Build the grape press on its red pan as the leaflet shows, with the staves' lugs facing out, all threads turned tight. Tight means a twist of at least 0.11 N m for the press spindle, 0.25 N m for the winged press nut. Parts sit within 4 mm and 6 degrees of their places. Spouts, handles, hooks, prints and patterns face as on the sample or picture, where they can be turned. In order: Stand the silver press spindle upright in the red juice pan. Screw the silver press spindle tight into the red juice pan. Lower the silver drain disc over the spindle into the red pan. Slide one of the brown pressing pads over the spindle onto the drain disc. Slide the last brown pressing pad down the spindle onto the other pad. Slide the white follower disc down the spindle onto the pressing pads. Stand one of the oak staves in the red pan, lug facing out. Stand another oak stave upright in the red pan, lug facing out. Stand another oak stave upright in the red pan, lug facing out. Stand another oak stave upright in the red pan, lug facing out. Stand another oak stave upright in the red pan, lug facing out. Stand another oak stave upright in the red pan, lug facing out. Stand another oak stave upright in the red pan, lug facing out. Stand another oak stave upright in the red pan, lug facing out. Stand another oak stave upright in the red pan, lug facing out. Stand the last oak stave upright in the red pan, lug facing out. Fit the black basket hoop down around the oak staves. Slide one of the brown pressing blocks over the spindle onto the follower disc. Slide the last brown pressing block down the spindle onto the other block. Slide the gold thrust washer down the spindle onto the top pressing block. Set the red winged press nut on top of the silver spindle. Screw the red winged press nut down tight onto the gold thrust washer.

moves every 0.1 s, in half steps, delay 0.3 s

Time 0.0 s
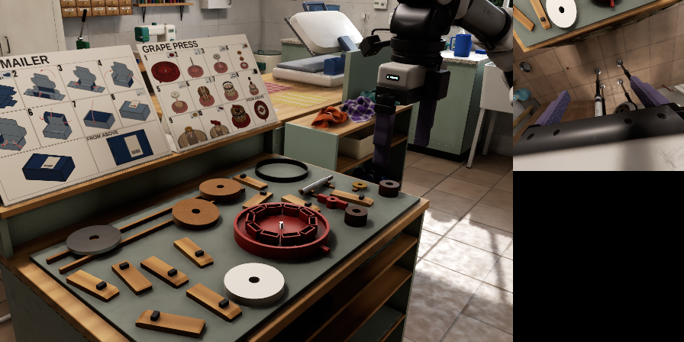C521 R553556409500600500570500572110e621531458

hold
B505498501
B517494504
B533490509
B545486512
B550484513
B548485512
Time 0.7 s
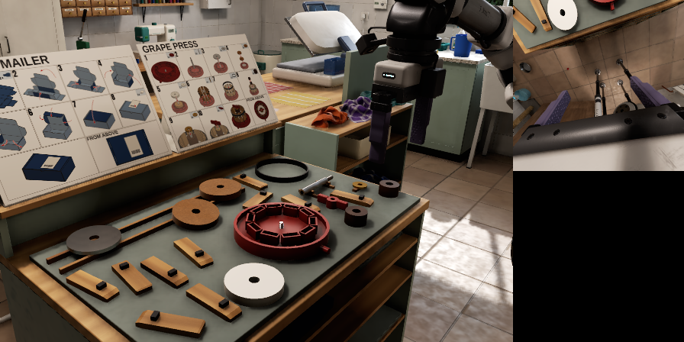C521 R550556412500600500569500572110e619531460

B539488510
B524492507
hold
hold
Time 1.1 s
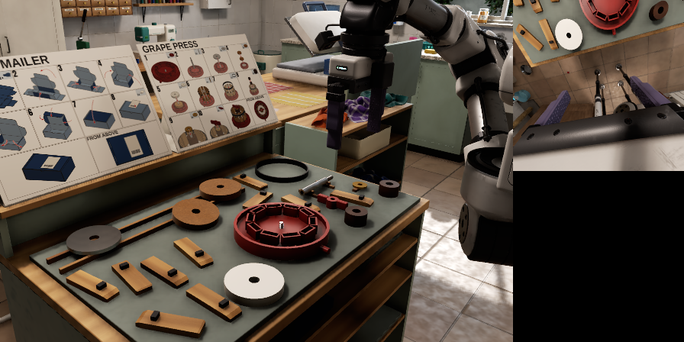C521 R537556428500600500566500575110e605531477

hold
hold
hold
hold
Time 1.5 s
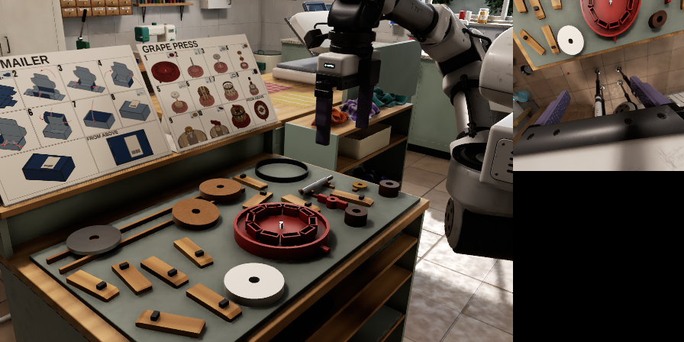C521 R535556430500600500566500575110e601531483

hold
hold
hold
R500492500e500492500
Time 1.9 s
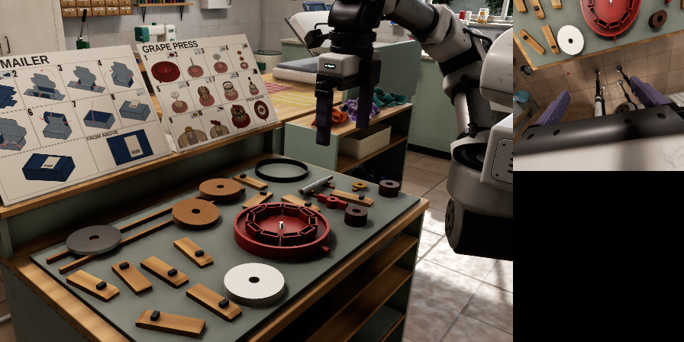C521 R535556430500600500566500575110e601531482

R500478500e500478500
R500462500e500462500
R500450500e498454499
R500444500e499452497
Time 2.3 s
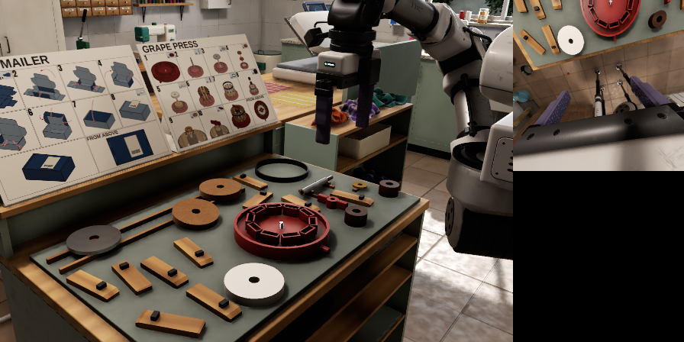C521 R535555430500600500566500575110e601531482

R500452500e498456499
R500458500e500458500
R500468500e501460503
R500482500e503472503
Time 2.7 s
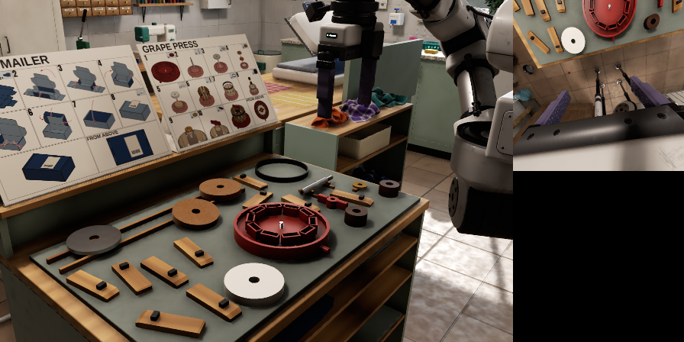C521 R535544430500600500566500575110e601522482

hold
R500500500
hold
hold
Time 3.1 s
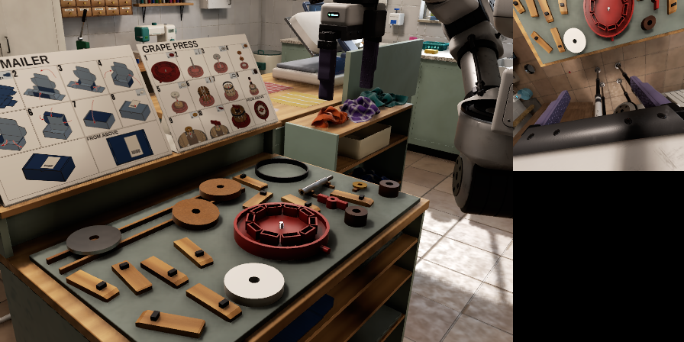C521 R535539430500600500566500575110e601514482

R503506510499504497460
R504518525495510496460
R507534545490518492460
R511548564487526489500
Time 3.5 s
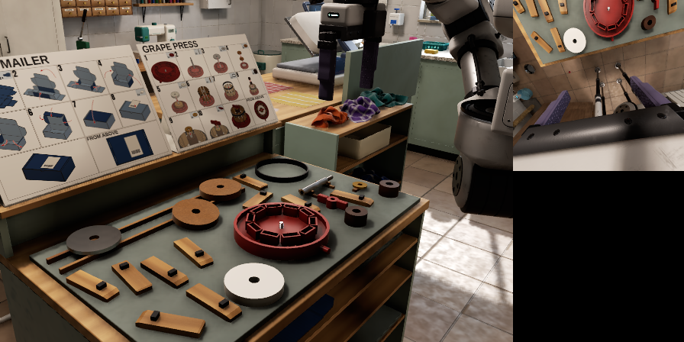C521 R535539430501600500566500575110e601514482

R513560581484534486460e551550517
R515568593480538484460e554556515
R514572595478538485462e552562515
R514572595477540487500e546564513
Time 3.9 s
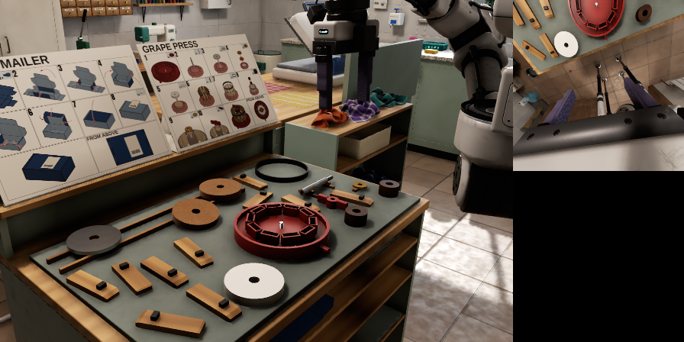C521 R536547441507599492577500564081e606520486

R513572594476540489500e546548502
R510570595476540491500e546526491
R510570595477540494500e536530494
R510570595477540494500e527540501
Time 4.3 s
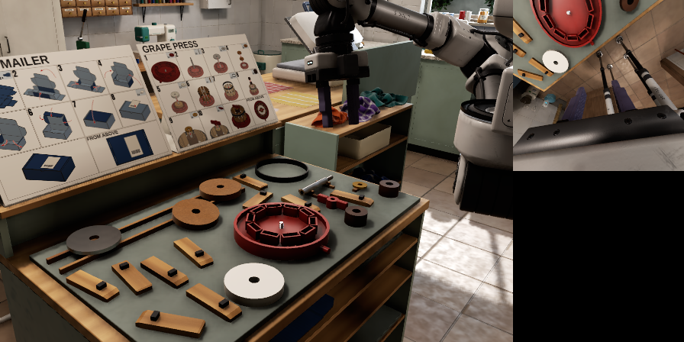C521 R539562461512595472592500539040e617533489

R507570596475538497500e519528501
R506570596475538499500e512528502
R506568596475540499500e505544508
R505568598476540502500e500558513
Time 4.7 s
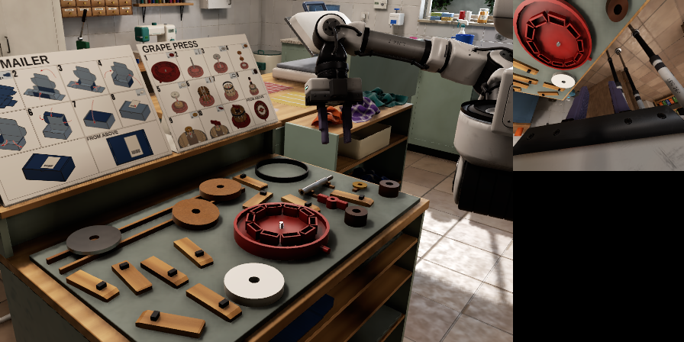C521 R541579484504586450600500508036e625542488

R502568599475540506500
R502568599476540508500
R500568598476540508500
R500568598478540509500
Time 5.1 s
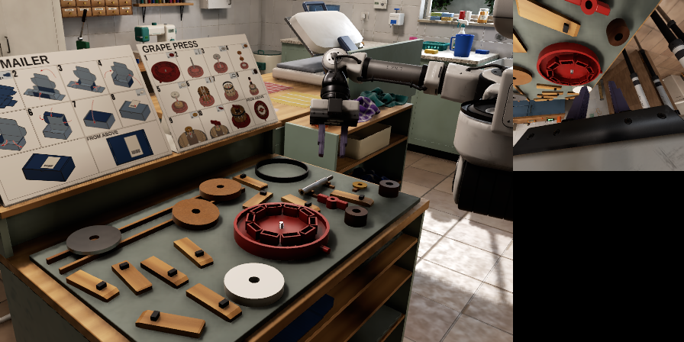C521 R543591502488577437598500482036e626550490

R499566597479538511500
R500562594481536512500
R498552580483532511500
R498540563488526510500
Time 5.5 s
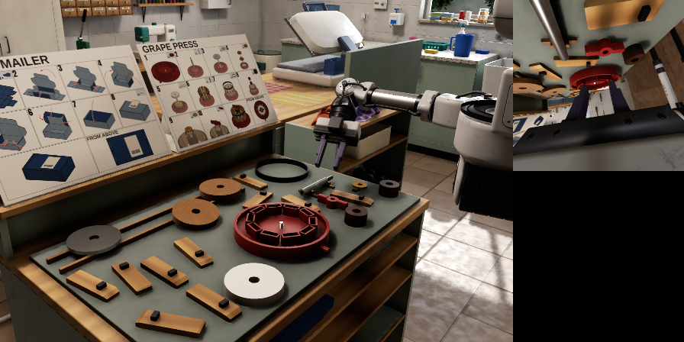C521 R544606523465563431589500454036e622565493

R498524542493516508500
R497512525496508505500
R497504509499504502500
R497500503
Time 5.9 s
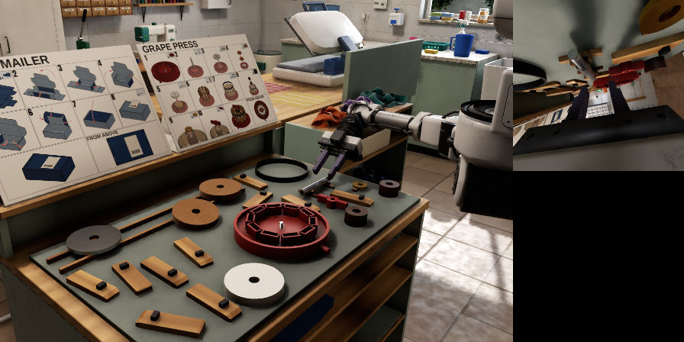C521 R544616539446551434577500437036e613576495

R499498502
hold
hold
hold
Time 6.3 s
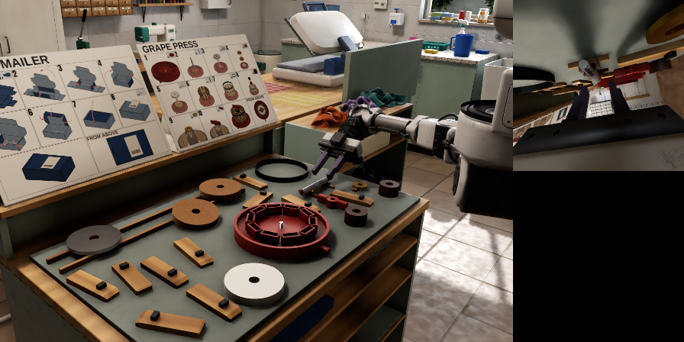C521 R544617541443550435576500435036e610578496

R495510496
R491522495
R488532493500502500500
R486534493502502501500
R490526492
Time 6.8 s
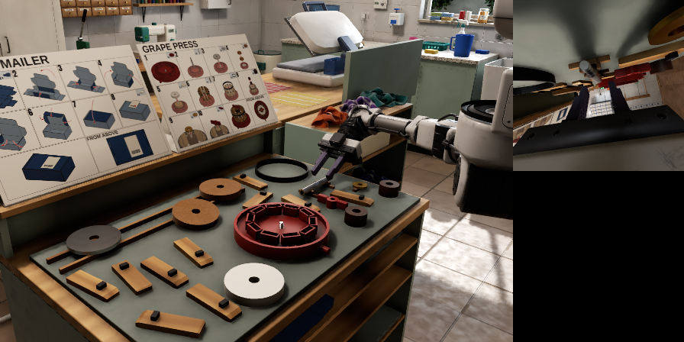C521 R543618540443550435576500435036e610578496

R495514496
R499506497
hold
hold
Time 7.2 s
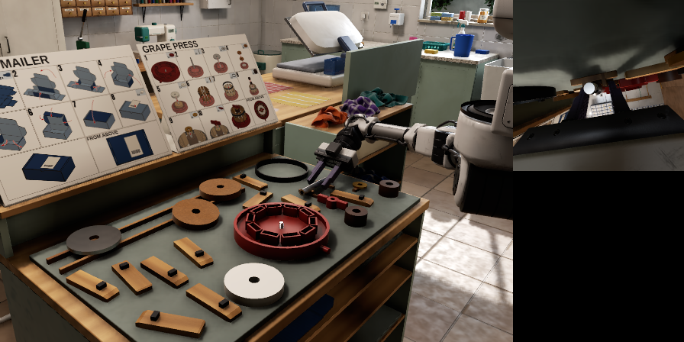C521 R541624539443550435575501434036e610582495

R500500500500500500464
R500502500
hold
hold
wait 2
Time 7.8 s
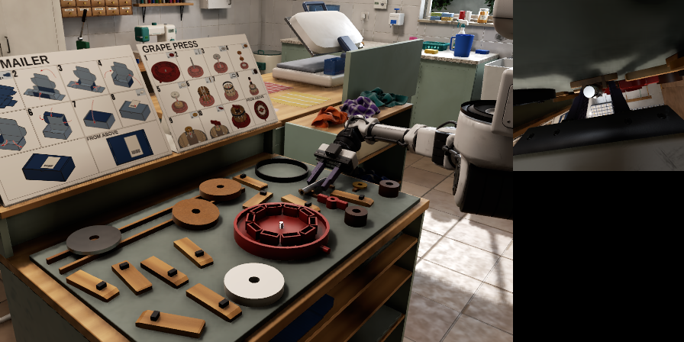C521 R540625539443551435575501434036e611582495

R498500499
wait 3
R498494499501500498500e502488501
R499488496503496497500
R497474484508488495500
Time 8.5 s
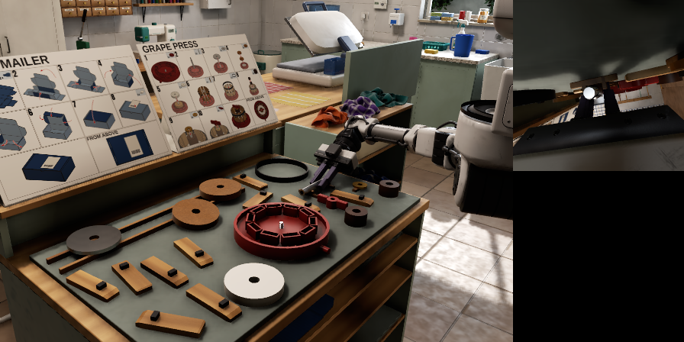C521 R540625539443550435575501434017e611582495

R495464473516476491500
R490456456527458484500
R487454442535446481500
R484456432543438482500
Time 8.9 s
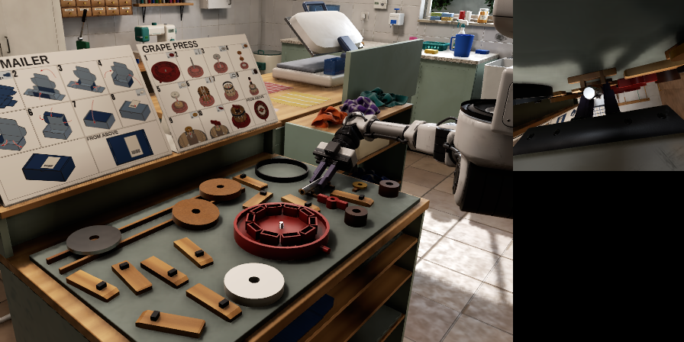C521 R540623537447554435578501437017e612579495

R482458432548434485500
R480460433550432493500e499418496
R476460436549432499500
R475462435549432505500
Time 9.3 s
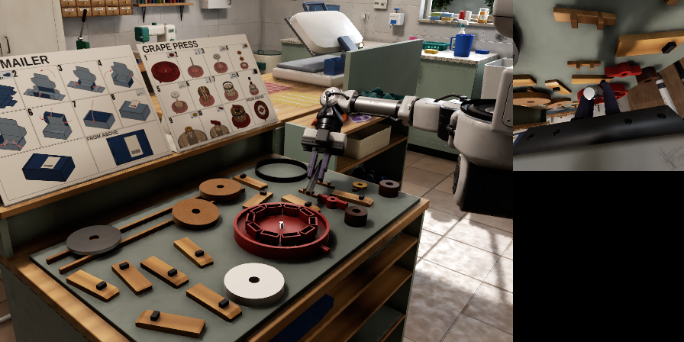C521 R537614525479575437595502469017e612565496

R470464436549432511500
R468468437547432517500
R464470436545432523500
R463476433542432530500
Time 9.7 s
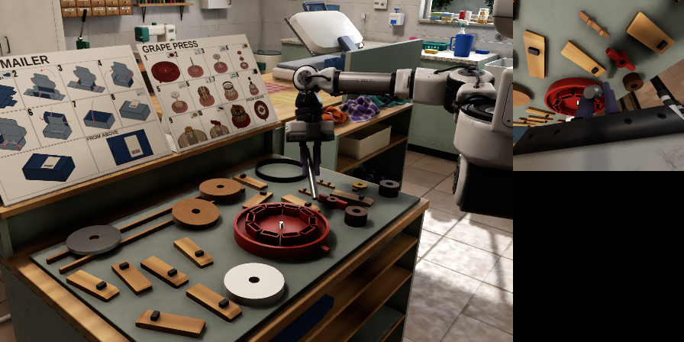C521 R533606511505594467598501520017e612549495

R459480432538432535500
R458488429531432539500
R456492429525432541500
R460496434520440539500
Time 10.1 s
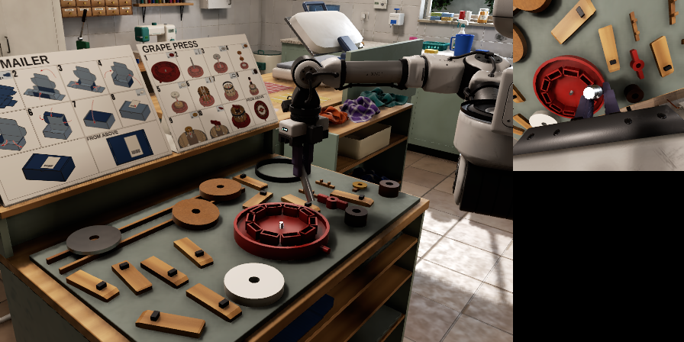C521 R525601498497600502576501566017e618543491

R467498443515452535500
R476500461508466524500
R487500478505480515500
R495500490502490507500
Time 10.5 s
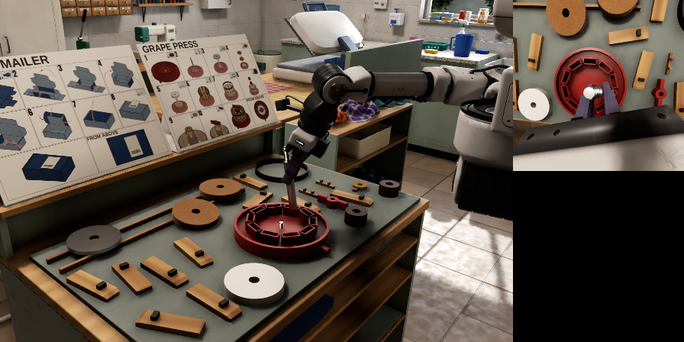C521 R517599483465593513536500593017e627550489

hold
hold
R500500500
hold
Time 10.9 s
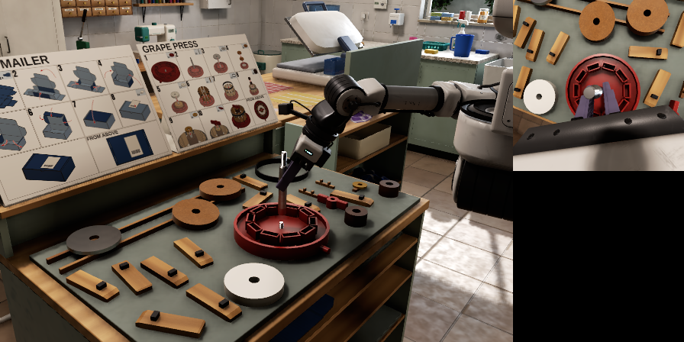C521 R513599477451587510519499598017e631558488

R500498500
hold
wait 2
R501502498
R501506498
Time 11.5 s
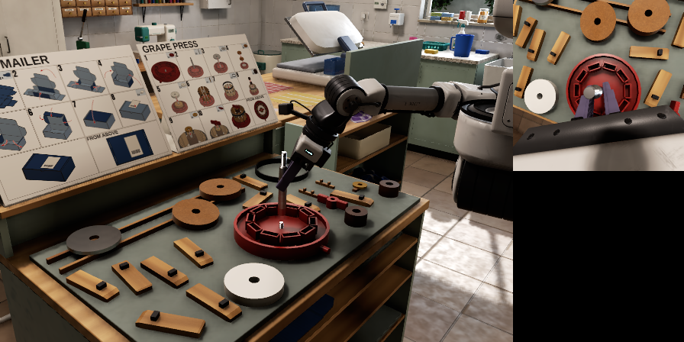C521 R513599477451587509519500598017e631558489

R501510498
R501514498497500501500
R501514498
R500512500
R500510500
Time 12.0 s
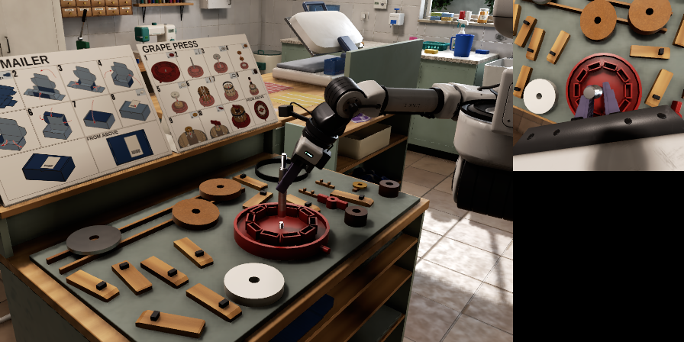C521 R513601477451587509519500598017e631558489

R500510500
R500510500
R500510500
R501508498
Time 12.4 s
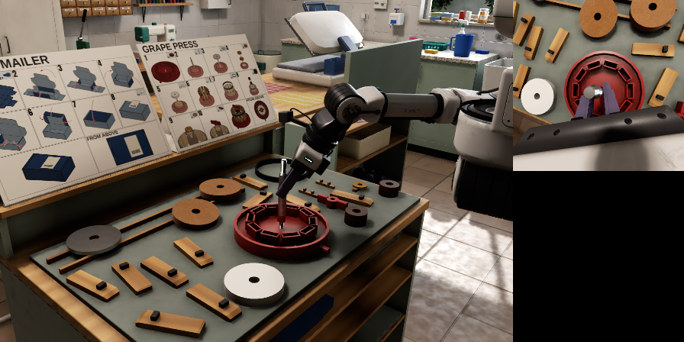C521 R513604477451587508519501598017e631560488

R501506498
hold
hold
R500502500500500500517
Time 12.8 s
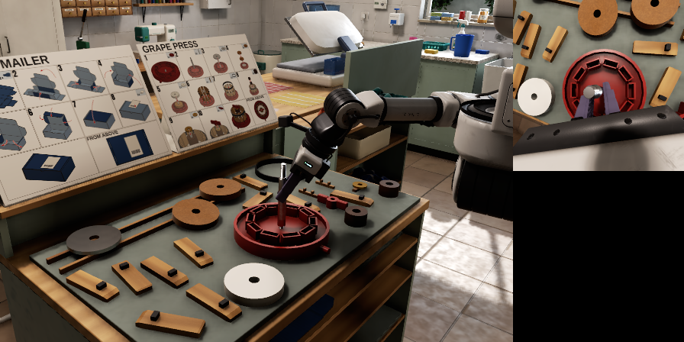C521 R513606476451587509519501598017e631561489

hold
hold
hold
hold
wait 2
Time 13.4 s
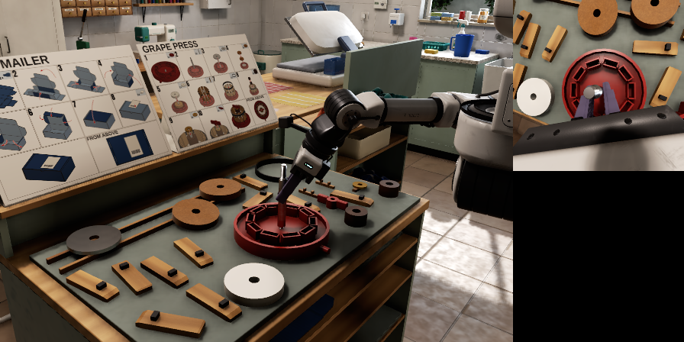C521 R513606476451586509519501598020e631561488

hold
R500498500499500496500
R500496500498500489500
R500492500496500475500
R502488501493500461500
R504482499490500452500
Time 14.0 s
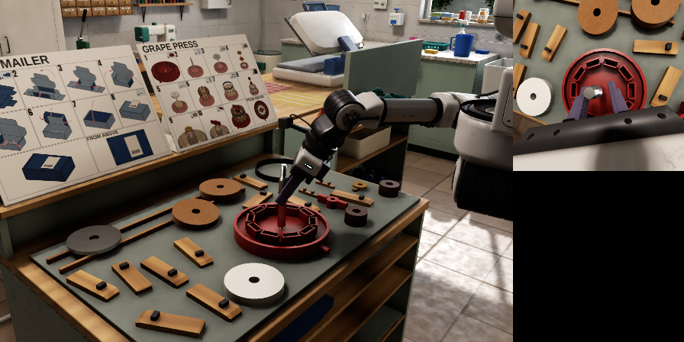C521 R513606476452587509519501598034e631561489

R504480499491500450500
R503482499492500457500
R501488498495500468500
R500494500496500482500
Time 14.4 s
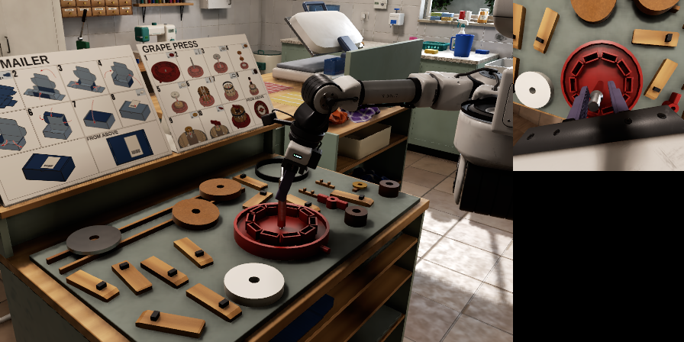C521 R514604477475597504519501598034e617549493

R502498501
hold
hold
hold
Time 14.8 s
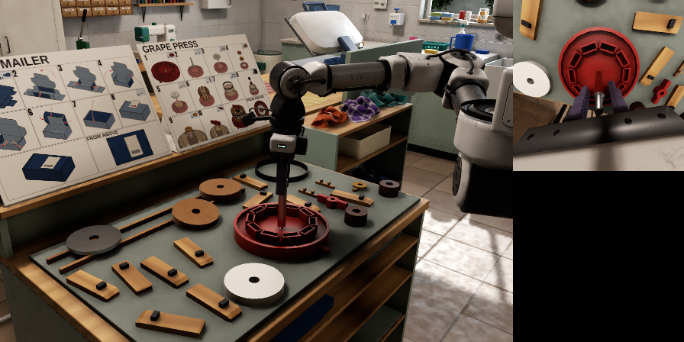C521 R514601476499600500519500598034e604542495

hold
R500500500501500498500
R502500501501500498466
hold
hold
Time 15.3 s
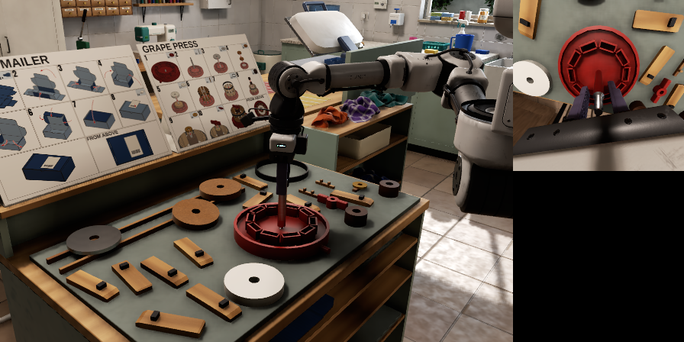C521 R514601476499600500519500598034e603542495

hold
hold
hold
R500502500500508500500
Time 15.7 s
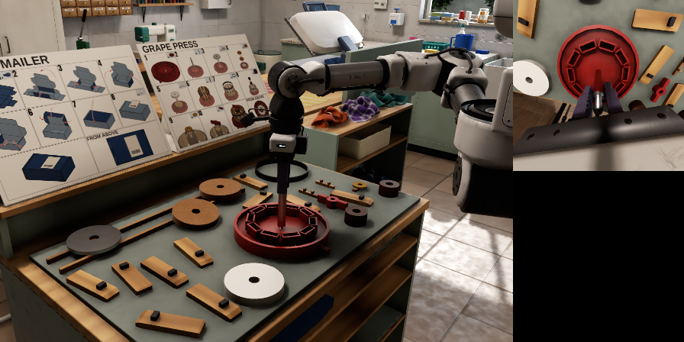C521 R515601476500600500519500598018e603541495

R500502500500546500500
R500502500500588500500
R500502500500610500500
R500502500500614500500e502482494
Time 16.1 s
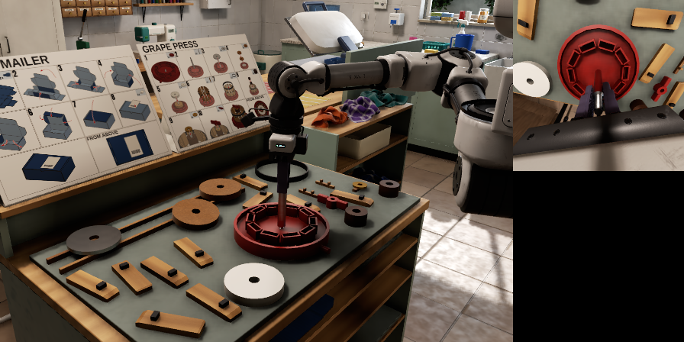C521 R515601476500600500525500597017e603541495

R499502502500614500500e501496498
R499502502500614500500
R500502500500614500500e502502501
R500502500500614500500e502502501
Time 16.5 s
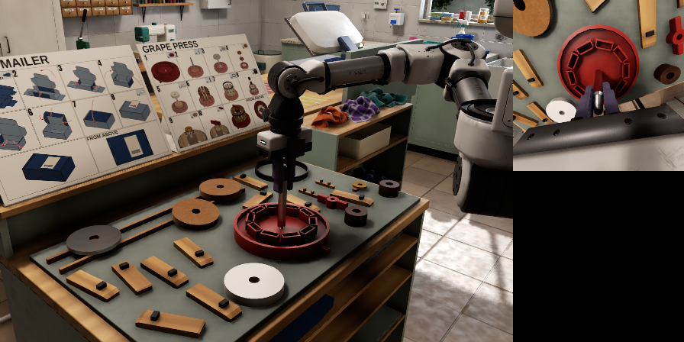C521 R515601476500600500586500551017e603536493

R499502502500614500500e501506503
R502502501500614500500e501506503
R502502501500614500500
R502502501500616500500e502502501
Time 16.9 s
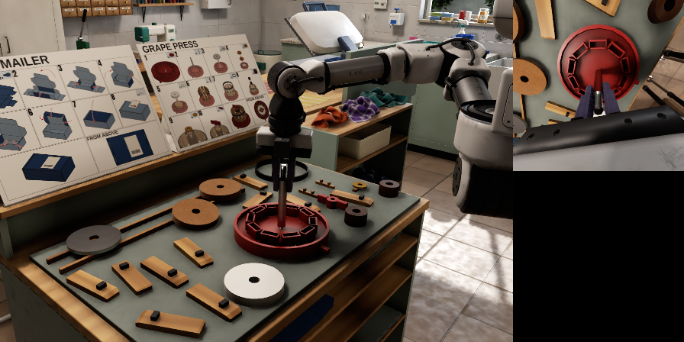C521 R514601476500600500596500471017e603536493

R502502501500616500500e502504501
R502502501500614500500e501510503
R502502501500614500500e502504501
R502502501500614500500
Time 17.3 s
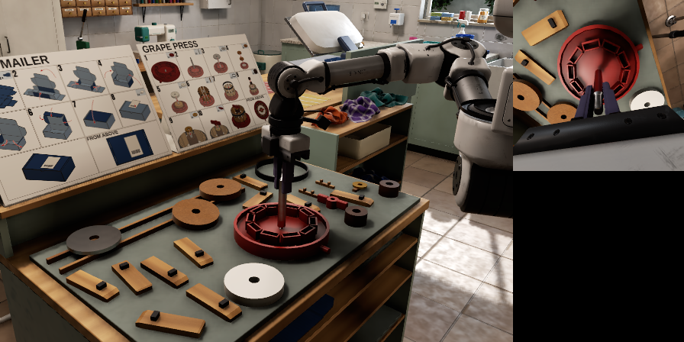C521 R514601476500600500533500406017e603536493

R502502501500614500500e500502500
R502502501500614500500e504504501
R502502501500614500500e501508503
R502502501500616500500e499506502
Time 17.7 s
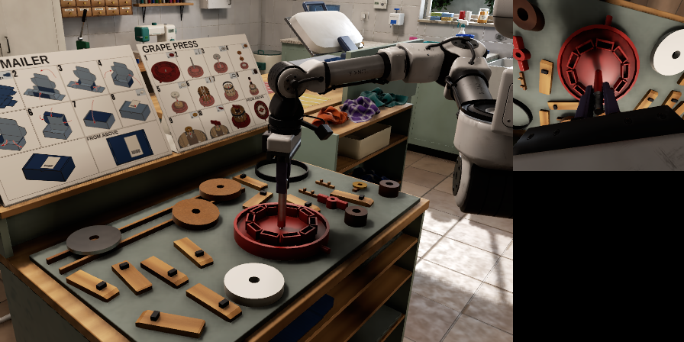C521 R514601476500600500462500408017e603535493

R500502500500614500500
R500502500500614500500e500502500
R500502500500614500500e502504501
R500502500500614500500e501496498
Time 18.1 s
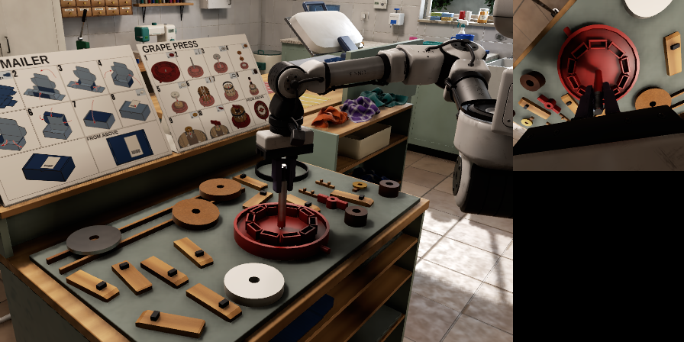C521 R514601477500600500406500467017e603537493

R500502500500614500500e504500501
R500502500500608500510e500498500
R500502500500570500500
R500502500500522500500
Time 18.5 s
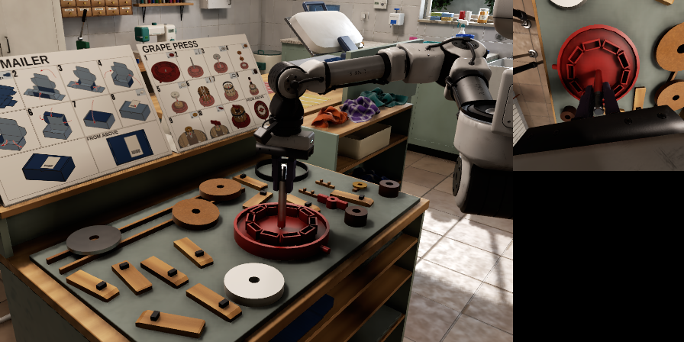C521 R515601477500600500412500547017e603535493

R500502500500462500500
R500502500500414500500
R500502500500390500500e500540513
R500500500500386500500
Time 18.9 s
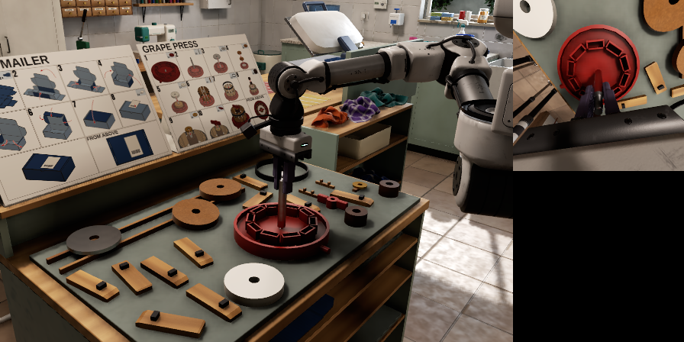C521 R515601477500600500435500576017e603535493

R500500500500386500500
R500500500500386500500
R500500500500388500500
R500500500500388500500e497534508
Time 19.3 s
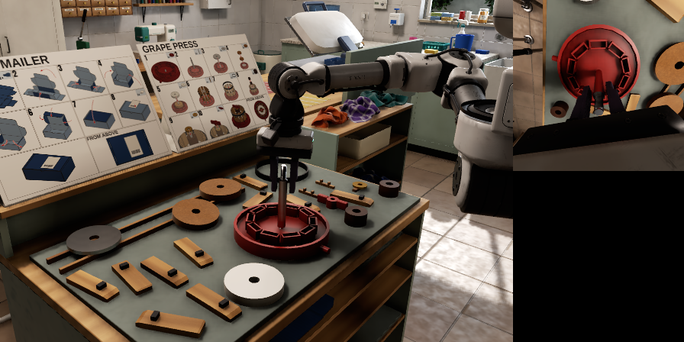C521 R515601477500600500400500509027e603541495

R500500500500388500500
R500500500500388500500
R500500500500388500500
R500500500500386500500
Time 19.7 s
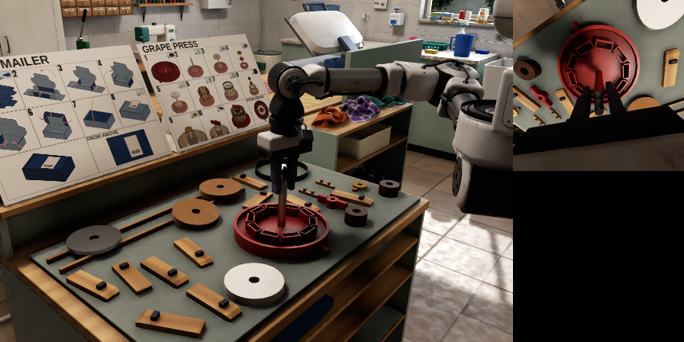C521 R515601476500600500426500433027e603548496

R500500500500386500500
R500500500500388500500e494530504
R500500500500388500500e497520503
R500500500500388500500e503490499
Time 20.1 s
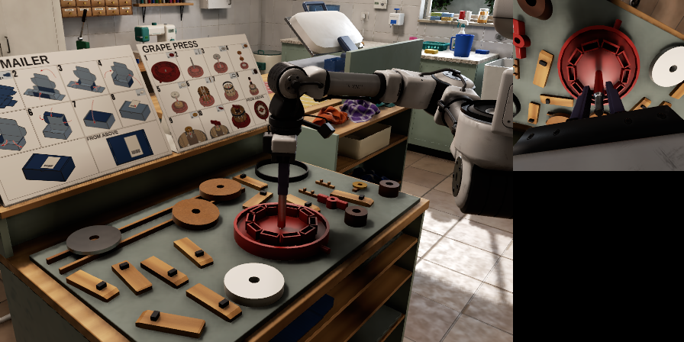C521 R515601477500600500499500400027e602553497

R500500500500388500500
R500500500500386500500
R498500499500386500500e499510502
R500502500500388500500e505482498
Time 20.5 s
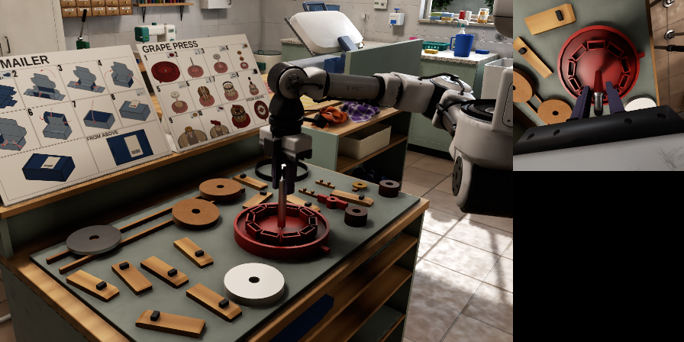C521 R515601477500600500572500431027e602556498

R500500500500388500500
R500500500500388500500
R500500500498388499500
R500500500500386500500e503490499
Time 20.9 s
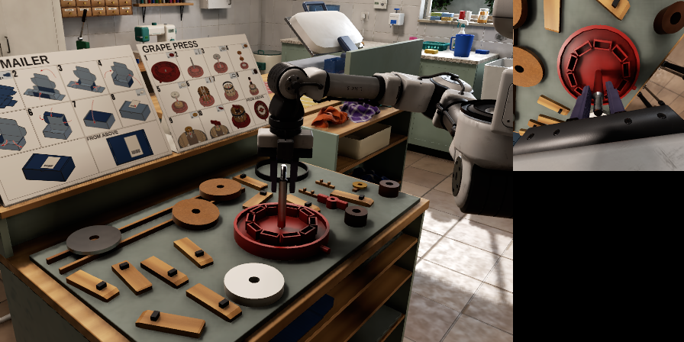C521 R515602477500600500600500506027e602555498

R500500500500386500500
R500500500500394500473
R500500500500432500500
R499500502500472500500
